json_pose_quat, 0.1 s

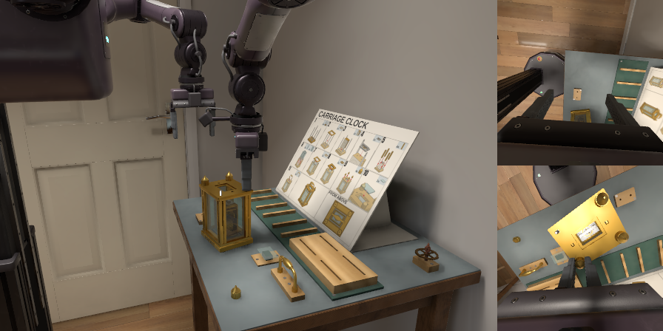R 399 -29 151, 0 1 -100, 28 96 1, 15. L 331 230 222, 0 0 -100, 100 1 0, 91. Base. Camera 168 -739 411, 30 91 -28, 95 -32 0
{"right": {"position": [0.399, -0.029, 0.151], "rotation": [0.002, -0.142, -0.990, -0.003], "gripper": 0.015}, "left": {"position": [0.331, 0.230, 0.222], "rotation": [0.000, 0.704, 0.710, -0.002], "gripper": 0.091}, "base": [0.000, 0.000, 0.000]}

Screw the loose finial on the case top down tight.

{"right": {"position": [0.399, -0.028, 0.150], "rotation": [0.002, -0.386, -0.923, 0.001], "gripper": 0.000}}
